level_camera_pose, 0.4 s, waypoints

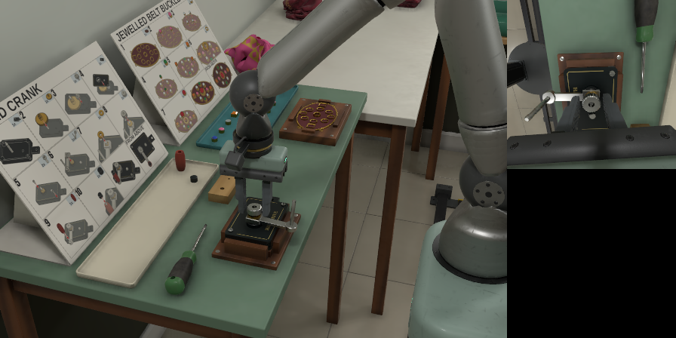R -7 646 937, 0 100 0, -97 0 26, 34. Camera 729, -1 52 86, 100 1 0
R498662484500600500403500526034

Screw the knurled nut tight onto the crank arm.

R498662484500600500423500437034
